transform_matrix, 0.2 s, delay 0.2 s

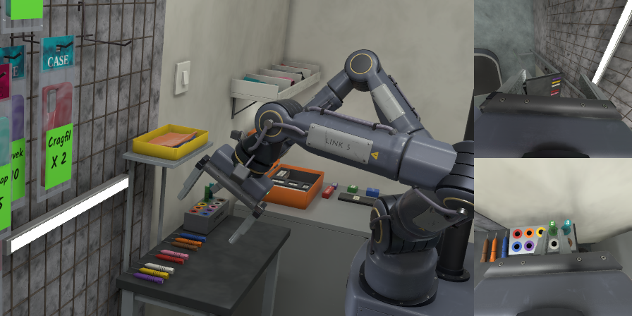R 643 -207 103, 69 5 -72, 8 -100 0, 19. L 372 432 290, 50 -2 -87, 86 7 50, 110. Base. Camera -66 1416 713, 36 -89 -28, -91 -40 10
right matrix: 0.716 0.077 0.694 0.643 0.056 -0.997 0.053 -0.207 0.696 0.001 -0.718 0.103; gripper: 0.019
left matrix: -0.053 0.864 0.500 0.372 0.997 0.070 -0.016 0.432 -0.049 0.498 -0.866 0.290; gripper: 0.110
base: 0.000 0.000 0.000

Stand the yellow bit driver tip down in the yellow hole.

right matrix: 0.716 0.087 0.693 0.639 0.069 -0.996 0.053 -0.205 0.695 0.010 -0.719 0.105
left matrix: -0.054 0.864 0.501 0.372 0.997 0.070 -0.014 0.432 -0.048 0.499 -0.865 0.290
